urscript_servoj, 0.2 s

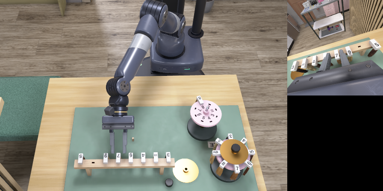R joints 24 50 50 41 32 130, 783 -242 131, 84 0 -54, 0 -100 0, 30. Torso joints 268. Base. Camera 1304 -160 1144, -60 1 -80, 1 100 0
servoj([0.4240, 0.8761, 0.8680, 0.7144, 0.5559, 2.2700])
rq_move(186)
set_torso([0.268])
set_base([0.000, 0.000, 0.0000])

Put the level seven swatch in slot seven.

servoj([0.4193, 0.9042, 0.8426, 0.7234, 0.5462, 2.2639])
rq_move(197)
set_base([0.000, 0.000, 0.0001])
